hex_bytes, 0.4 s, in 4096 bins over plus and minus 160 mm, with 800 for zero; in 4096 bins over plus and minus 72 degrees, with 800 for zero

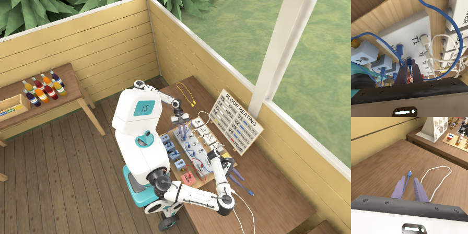R 302 1293 432, 65 64 -41, -54 0 -84, 30. L -46 1305 786, 15 76 -63, 97 0 22, 15. Base. Camera 1383, -7 80 60, 100 8 0

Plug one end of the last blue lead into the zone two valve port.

800800800800800800C4684F7FB859800800800FFF800800800
